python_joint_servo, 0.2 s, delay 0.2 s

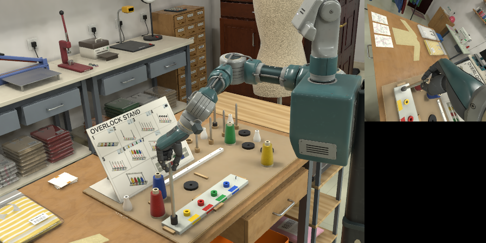R joints 93 7 -94 105 56 -73 74, 465 195 243, 0 0 -100, 86 51 0, 0, tips 12 37 124, 18 57 125, 6 44 70, -10 41 62, -22 41 56. Torso joints 766. Base. Camera -172 1251 941, 44 -80 -40, -89 -46 -6
arm.servo_j([1.626, 0.130, -1.644, 1.831, 0.983, -1.268, 1.290])
arm.gripper.move(0.000)
arm.move_thumb(0.012, 0.037, 0.124)
arm.move_index(0.018, 0.057, 0.125)
arm.move_middle(0.006, 0.044, 0.070)
arm.move_ring(-0.010, 0.041, 0.062)
arm.move_little(-0.022, 0.041, 0.056)
torso.move(0.766)
base.move(0.000, 0.000, 0.000)

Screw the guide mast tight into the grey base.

arm.servo_j([1.626, 0.130, -1.644, 1.832, 0.984, -1.269, 1.290])
arm.gripper.move(0.006)
arm.move_thumb(0.017, 0.033, 0.124)
arm.move_index(0.015, 0.063, 0.125)
arm.move_little(-0.021, 0.041, 0.055)
